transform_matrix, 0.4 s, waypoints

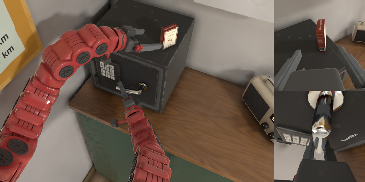R 723 192 129, 57 81 -11, 10 -20 -97, 17. L 796 114 372, 85 -25 -46, -30 -95 -3, 80. Camera 206 -237 975, 50 34 -79, 57 -82 0
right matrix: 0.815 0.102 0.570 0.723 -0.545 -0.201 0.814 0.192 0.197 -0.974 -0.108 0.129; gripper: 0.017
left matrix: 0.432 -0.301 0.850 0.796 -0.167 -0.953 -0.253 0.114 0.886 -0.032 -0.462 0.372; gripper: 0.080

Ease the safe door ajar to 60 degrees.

right matrix: 0.810 0.106 0.577 0.724 -0.574 -0.056 0.817 0.197 0.119 -0.993 0.015 0.149; gripper: 0.000
left matrix: 0.363 -0.358 0.860 0.796 -0.141 -0.934 -0.329 0.114 0.921 -0.002 -0.390 0.376
